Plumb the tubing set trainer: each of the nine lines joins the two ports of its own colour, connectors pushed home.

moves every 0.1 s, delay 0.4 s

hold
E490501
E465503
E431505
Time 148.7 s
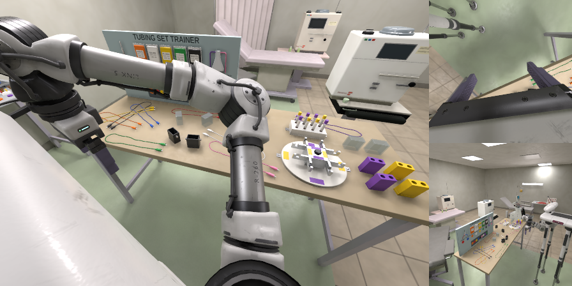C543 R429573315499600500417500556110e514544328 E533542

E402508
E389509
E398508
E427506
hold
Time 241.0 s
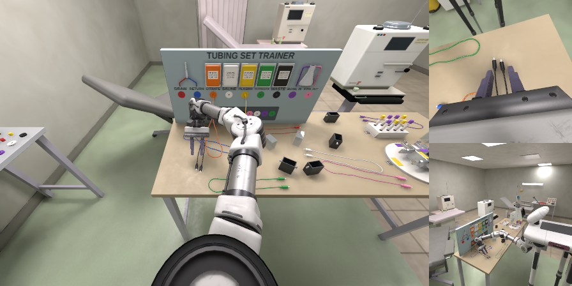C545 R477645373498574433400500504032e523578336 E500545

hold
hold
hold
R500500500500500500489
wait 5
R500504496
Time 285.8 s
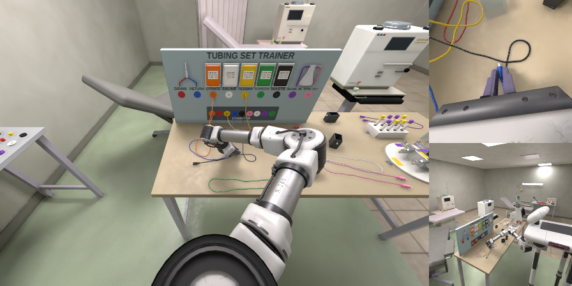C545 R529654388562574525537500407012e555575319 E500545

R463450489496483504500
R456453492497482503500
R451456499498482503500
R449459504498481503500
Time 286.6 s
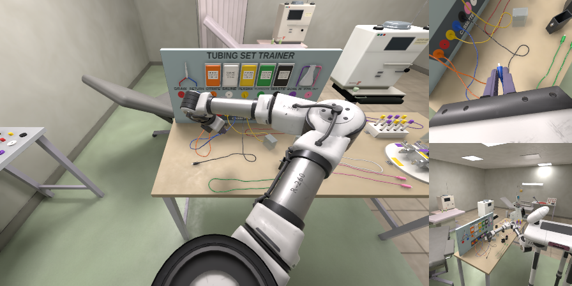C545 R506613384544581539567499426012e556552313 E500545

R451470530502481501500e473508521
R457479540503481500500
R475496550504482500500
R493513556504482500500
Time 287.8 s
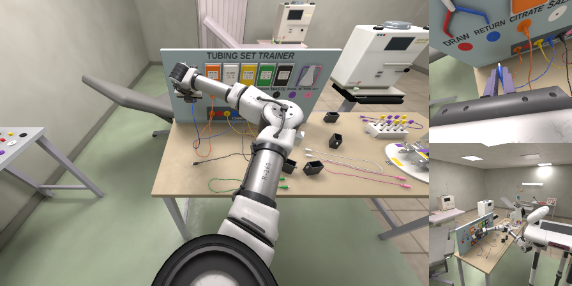C545 R474605430503576565600501494012e537564329 E500545

R502501512501500500500
R501500505
hold
hold
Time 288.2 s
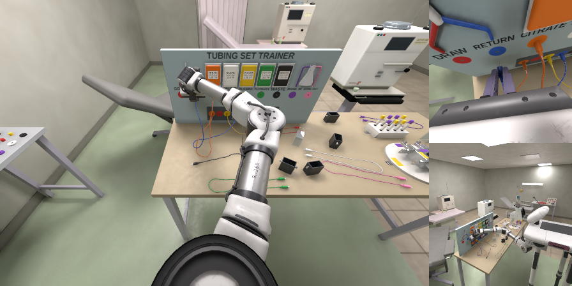C545 R474609442502575566600500498012e531568332 E500545

hold
R501498504
R502496508
R501496509
R500499507
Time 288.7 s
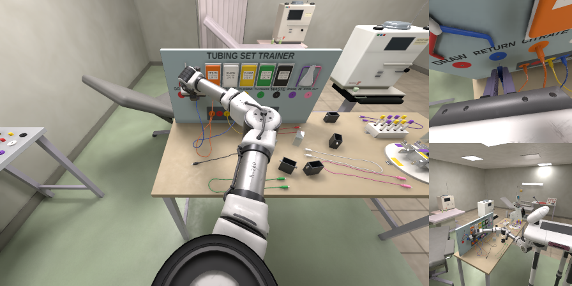C545 R475610444502574567600500498012e529568333 E500545

R500500506
R500500505
R500500505
R501500506
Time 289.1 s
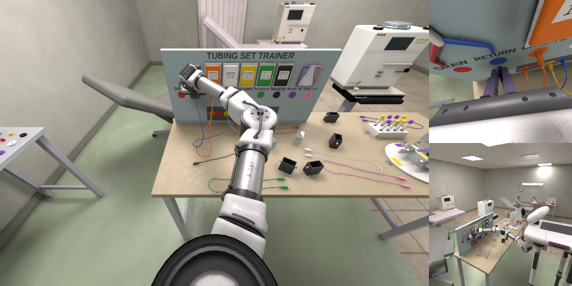C545 R475608447502574567600500498012e527568334 E500545

R501501507
R501501508
R501501508
R501501508502500501500
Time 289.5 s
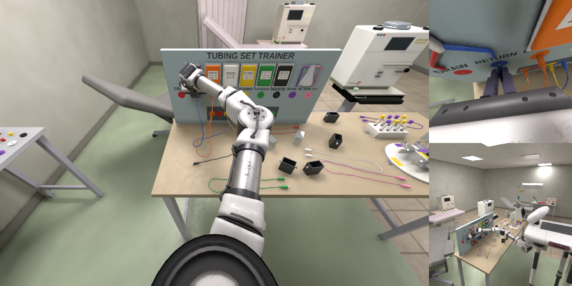C545 R475609449502575566600500498012e525569335 E500545

hold
hold
R501501509
R501501511
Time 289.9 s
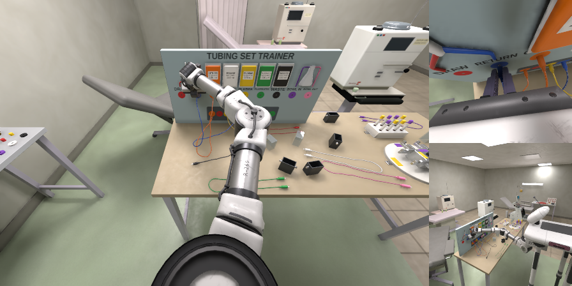C545 R475609449502576565600499498012e523569336 E500545

R501501512
R501502513
R501502514
R501502513
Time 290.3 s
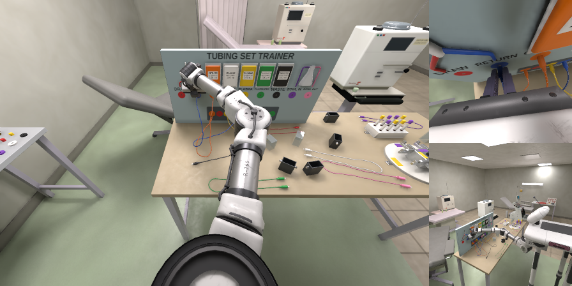C545 R475609450501576565600500498012e523569336 E500545

hold
R501502513
hold
hold
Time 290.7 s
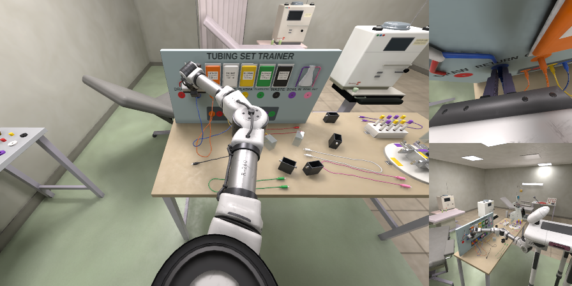C545 R475609451501576565600500498012e522569337 E500545

R501501508
R501500503
R501500501
R501499499
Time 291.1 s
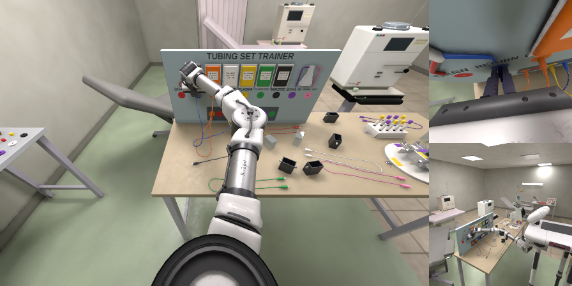C545 R475609451501577564600500498012e521569337 E500545

R501499499
hold
hold
R501499499500500499521
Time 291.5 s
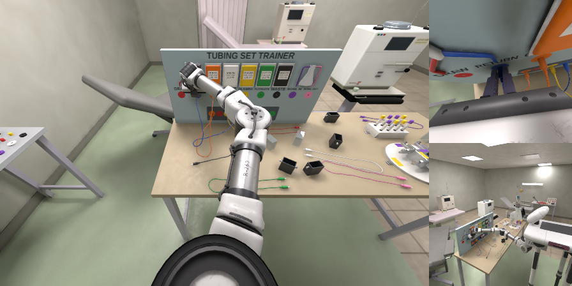C545 R475609450501575567600500498012e524569335 E500545

hold
hold
hold
hold
hold
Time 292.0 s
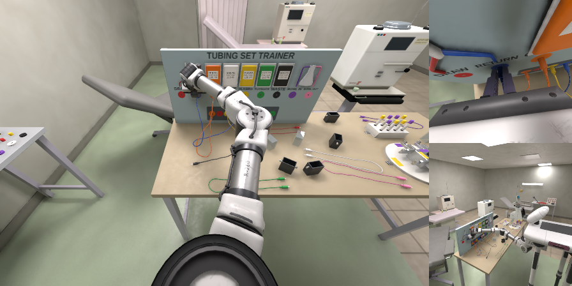C545 R475609450501574567600500498019e524569335 E500545

R501495494
R504486484
R512480470499502501500
R523483456498505501500
R532490447497509501500
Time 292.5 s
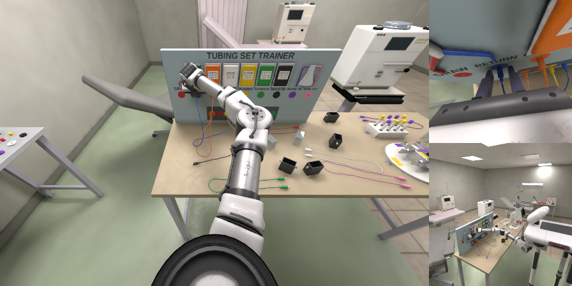C545 R475608450502574567600500498033e524569335 E500545

R537496443496511501500
R538500442495513501500
R539501442495514501500
R539501443496514501500
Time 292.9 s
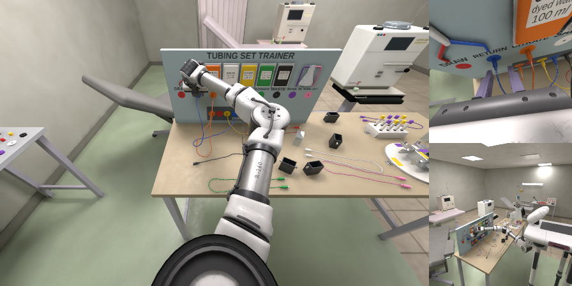C545 R481602436504575566600501494033e540562327 E500545

R540502443496514501500
R538502446497513500500
R534501451497512500500
R527501460498509500500
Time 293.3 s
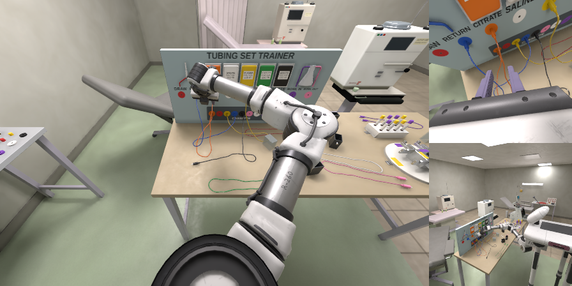C545 R494601416512578562598502479033e553559318 E500545

R520501470498505500500
R512501481499502500500
R506500492499501500500
hold
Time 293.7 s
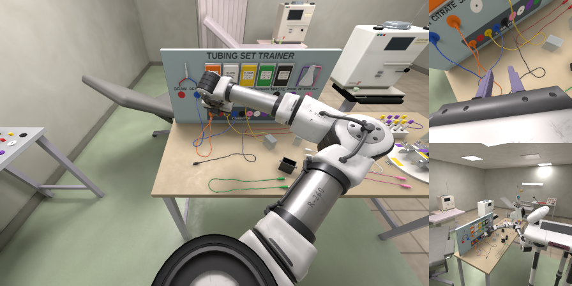C545 R510601393523580555592502460033e568555301 E500545

hold
hold
hold
B501497500
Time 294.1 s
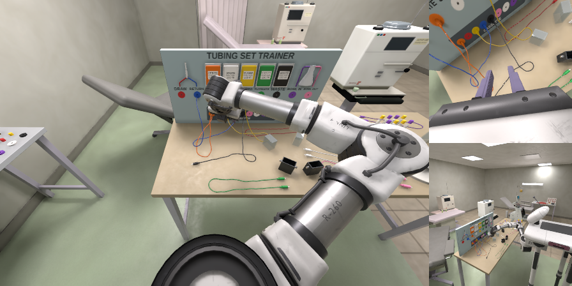C545 R515601386524581554591501458033e570555297 E500545

B502492500
B504485500
R501501500 B506480500
B508474500
B510469499
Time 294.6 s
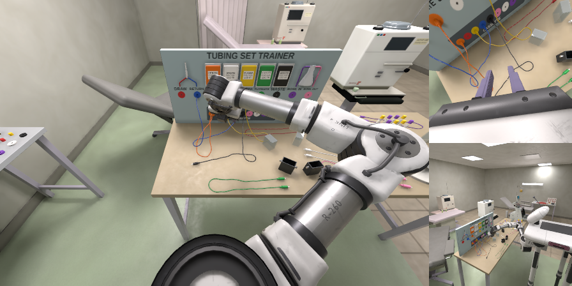C545 R515601386524581554590501457033e570555297 E500545

B511465499
B512461499
B513458500
B514456500
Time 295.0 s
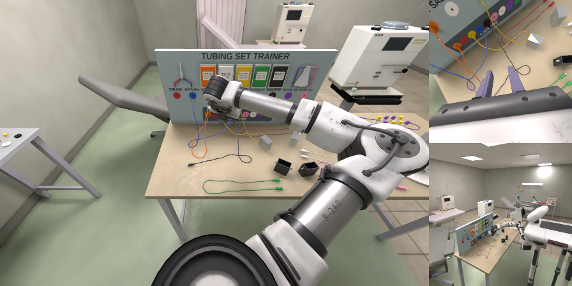C545 R515601386524581554590501457033e570555297 E500545

B514455500
B514455499
B514455499
B513457499
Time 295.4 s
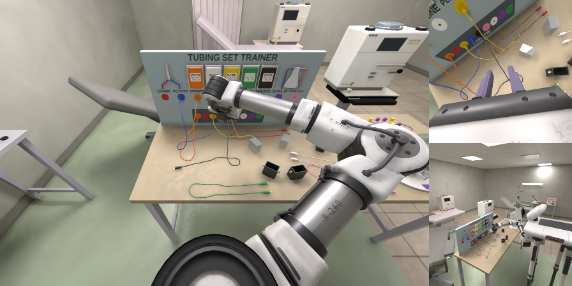C545 R515601386524581554590501457033e570555297 E500545

B513459500
B512461500
B511465500
B509469500
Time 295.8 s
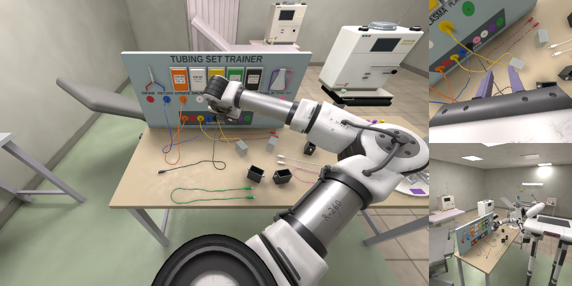C545 R515601386524581554590501457033e572555298 E500545

B508474500
B506479500
B505485499
B503492499
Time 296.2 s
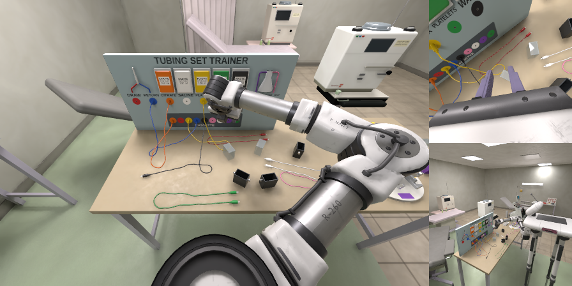C545 R515601386524581554590501457033e571555297 E500545

hold
hold
hold
hold
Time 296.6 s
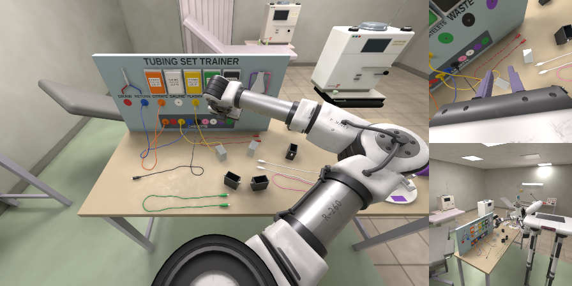C545 R515601386524581554590501457033e570555297 E500545

hold
R509508507500501500500
R518516515500503500500
R529525523500507500500
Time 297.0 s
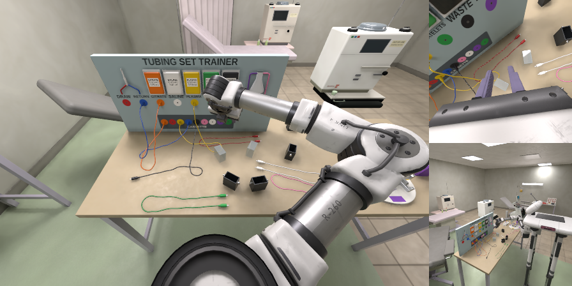C545 R515601386524581554590501457033e570555297 E500545

R534529528499510500500
R538533531500512500500
R539534532500512500500
R540535531501512500500
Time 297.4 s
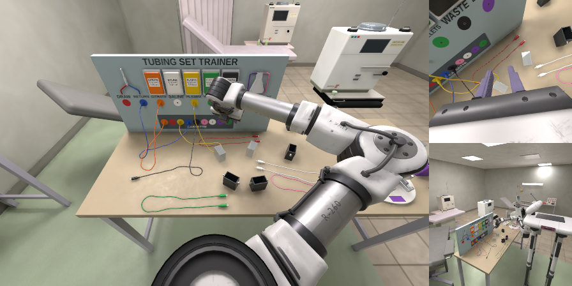C545 R518604389525581553590501456033e571557297 E500545

R539535531501513499500
R538536530501513499500
R535538528501512499500
R529537523501509499500
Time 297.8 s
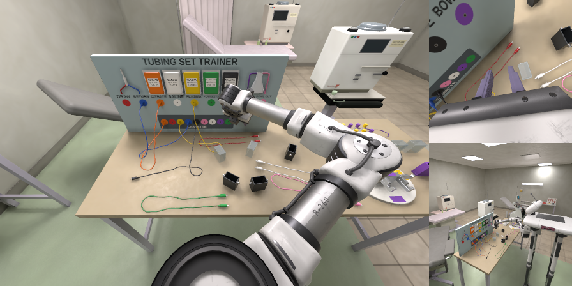C545 R533617400533581548582501443033e570564302 E500545

R521535518502506499500
R512528510
R504523504
R500512501
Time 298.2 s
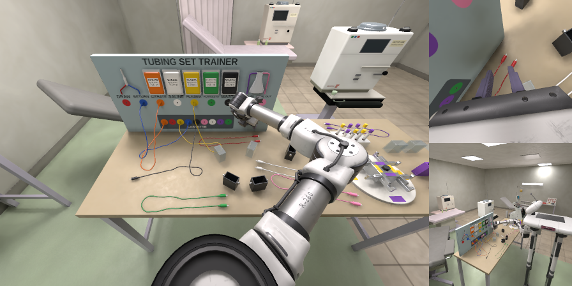C545 R548632412541581542571500429033e566573308 E500545

hold
hold
hold
hold
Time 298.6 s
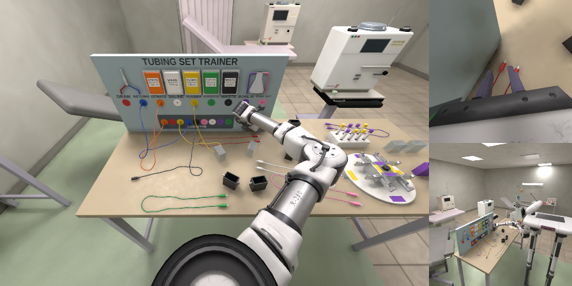C545 R554645417544580540567500426033e563581312 E500545

R506507505499506500500
R511515509499513500500
R512524510500518500500
R511526508500518500500
R507523505500512499500
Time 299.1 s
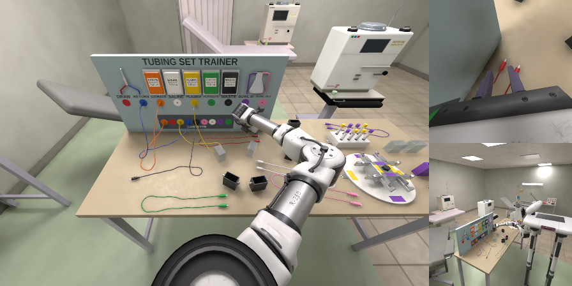C545 R554645417544580541567501426033e563581311 E500545

R503517503
R500509501
R500503500
hold
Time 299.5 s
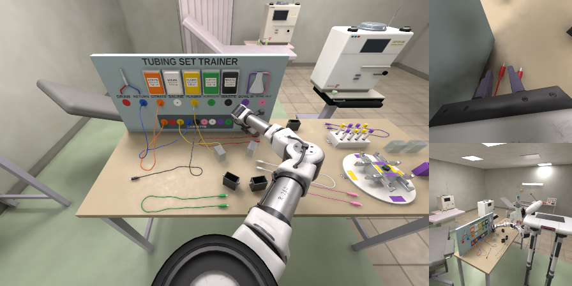C545 R559655420553580528548500412033e554587320 E500545

hold
hold
R500501500
R500502500
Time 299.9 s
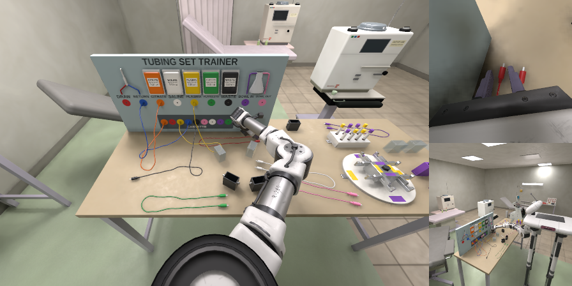C545 R559658421554580527546499411033e553589321 E500545

hold
hold
hold
R500502500500500501468
R500501500
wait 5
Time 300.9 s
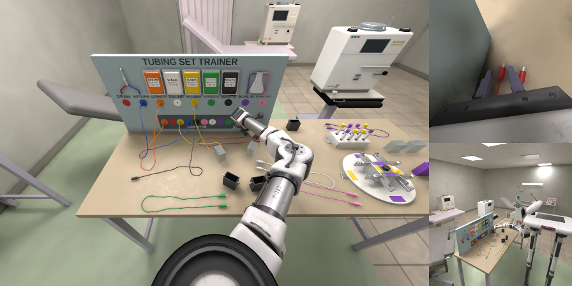C545 R559658421553580528546500411026e553589320 E500545

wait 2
R500494486
R501484473
R502467467500499500500
R502453472499498500500
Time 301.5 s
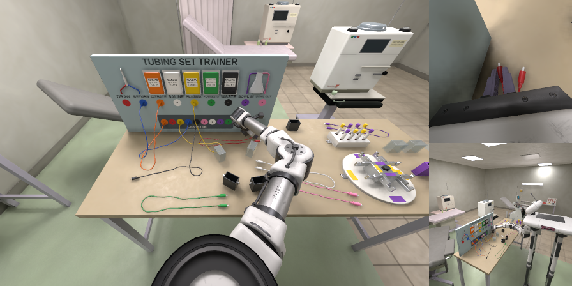C545 R559658421553580528546500411011e553589320 E500545

R506442485498497500500
R512437497498495501500
R517435505498493502500
R520436506498491502500
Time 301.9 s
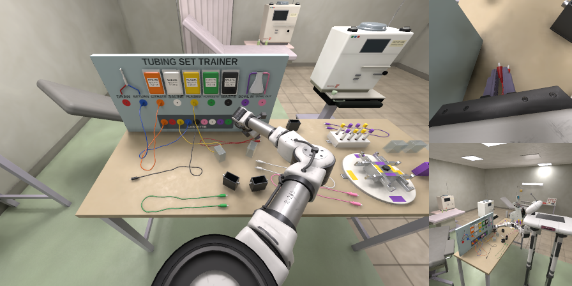C545 R559649411553580529548500412011e561584314 E500545

R520437507498491502500
R519438507498491502500
R517437507499491501500
R515436506499491501500
